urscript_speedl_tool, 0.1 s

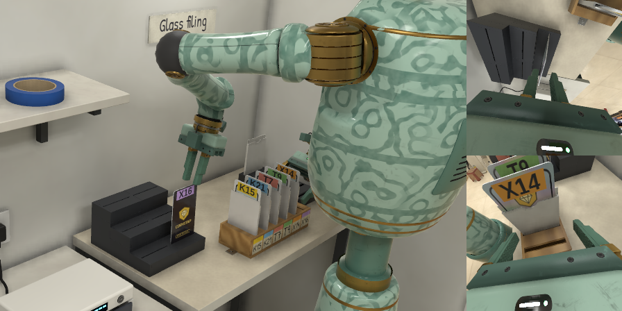R 233 778 1690, -59 54 -60, -72 -1 70, 110. L -31 677 1493, -18 96 -20, 78 1 -63, 24. Base. Camera 875, 4 38 93, 99 -10 0

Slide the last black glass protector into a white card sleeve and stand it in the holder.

speedl(in_tool([-0.017, 0.061, -0.031, -0.58, 0.01, 0.37]), a=5) # right
rq_move(0) # right
speedl(in_tool([0.000, 0.000, 0.000, 0.00, 0.00, 0.00]), a=5) # left
rq_move(200) # left
set_base([0.000, 0.000, 0.00])
